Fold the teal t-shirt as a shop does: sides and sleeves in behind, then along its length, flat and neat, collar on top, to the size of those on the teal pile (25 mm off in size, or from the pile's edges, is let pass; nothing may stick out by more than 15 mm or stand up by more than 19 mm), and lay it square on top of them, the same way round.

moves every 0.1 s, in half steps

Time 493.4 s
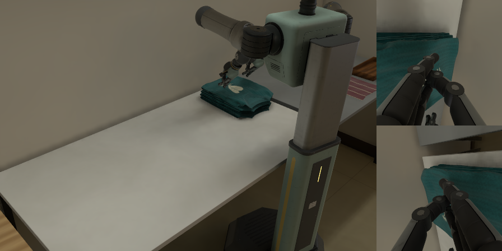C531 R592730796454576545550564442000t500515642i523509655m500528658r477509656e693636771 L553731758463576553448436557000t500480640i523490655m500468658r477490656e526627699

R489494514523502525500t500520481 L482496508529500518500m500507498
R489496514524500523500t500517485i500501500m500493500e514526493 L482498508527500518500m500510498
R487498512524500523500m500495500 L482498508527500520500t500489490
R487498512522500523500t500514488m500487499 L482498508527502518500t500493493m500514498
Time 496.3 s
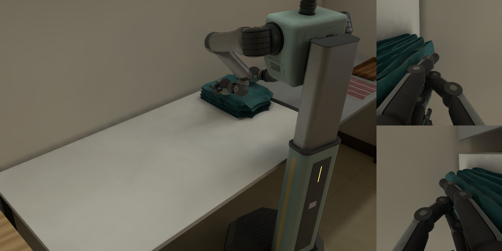C531 R585740806432525569512597477000t500521638i523509655m500530657r477509656e688669763 L544741766447524581480403515000t500476637i523490655m500467657r477490656e537657700

R499510496t500517489m500481498 L502510498t500487492m500515500
R499510496t500514491m500479498 L500510498t500489493m500519499
R497510495m500476498 L500510498t500487491m500521499
R497510493t500513491m500473497 L502512498t500489492m500525498
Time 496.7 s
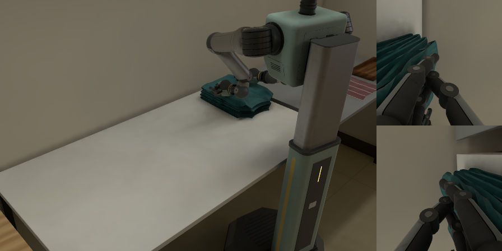C531 R585742805432524569511597477000t500524640i523509655m500533657r477509656e686670762 L544743766447523581480403515000t500475639i523490655m500466657r477490656e540658701

R497512493t500515489m500471497 L502512498t500484488m500527497
Rt500514490m500468496 Lt500486490m500529497
R497508495t500513491m500466495 Lt500484488m500531496
Lt500485489m500533495
